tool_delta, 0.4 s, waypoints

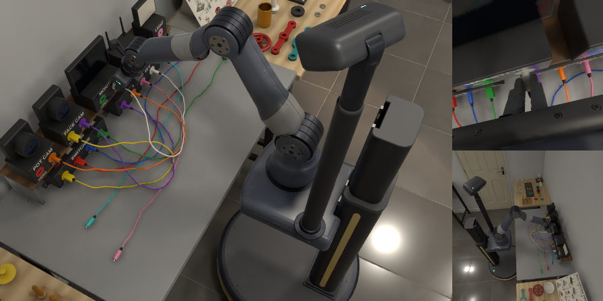R -345 1166 1048, -44 87 22, 46 1 89, 11. Base. Camera 1320, 0 83 56, 100 0 0

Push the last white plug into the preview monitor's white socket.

R499500499500501500489 B500500500
